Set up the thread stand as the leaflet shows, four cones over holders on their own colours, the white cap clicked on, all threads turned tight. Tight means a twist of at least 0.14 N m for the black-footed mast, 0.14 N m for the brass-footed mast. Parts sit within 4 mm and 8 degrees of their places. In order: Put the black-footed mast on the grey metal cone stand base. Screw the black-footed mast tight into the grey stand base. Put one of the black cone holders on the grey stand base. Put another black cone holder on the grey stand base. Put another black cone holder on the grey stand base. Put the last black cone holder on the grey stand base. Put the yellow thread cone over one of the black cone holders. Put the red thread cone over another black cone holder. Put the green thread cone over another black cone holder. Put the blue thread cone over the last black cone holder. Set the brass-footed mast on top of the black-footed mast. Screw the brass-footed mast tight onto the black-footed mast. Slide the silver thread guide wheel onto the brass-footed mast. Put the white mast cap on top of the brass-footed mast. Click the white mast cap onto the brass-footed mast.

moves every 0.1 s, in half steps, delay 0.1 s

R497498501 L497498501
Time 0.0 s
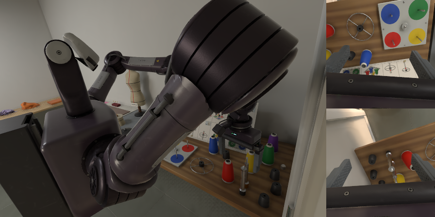C522 R550602355500600500445500583110e515508290 L514594438500600500444500583110e440514452

R497496501 L497496501
R497488501e502490505 L496488498e505492498
R496476498e502476505 L496478498e504480500
R496466498e505466504 L496466500e504468500
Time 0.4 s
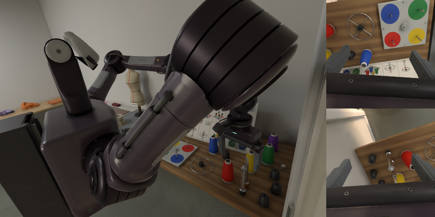C522 R550600355500600500445500583110e515507290 L514592438500600500444500583110e440513452

R496458500e504460506 L496458500e505462498
R497448501e501456507 L497450501e504458495
R497446501e499456506 L498448499e504456495
R498454499e502458505 L498454499e503458497
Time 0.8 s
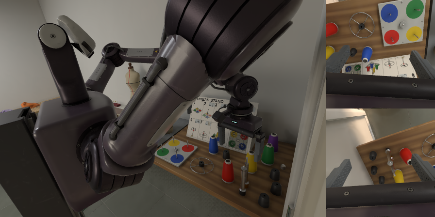C522 R550590355500600500445500583110e514499290 L514582438500600500444500583110e440505452

R498460499e504460506 L497458501e505460498
R498460499e504460506 L497460501e504462500
R497456501e502460505 L496458500e504462500
R496458500e504460506 L496460500e504462500
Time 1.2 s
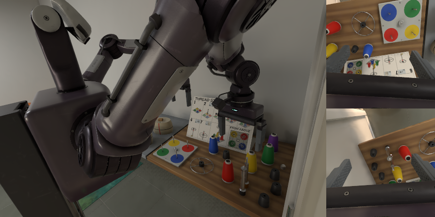C522 R550579355500600500445500583110e514487290 L514572438500600500444500583110e440493451

R496458500e504460506 L496458500e505460498
R496458498e504458506 L496458500e505460498
R498456499e504458506 L498458499e505460498
R497456501e503458508 L498458499e505460498
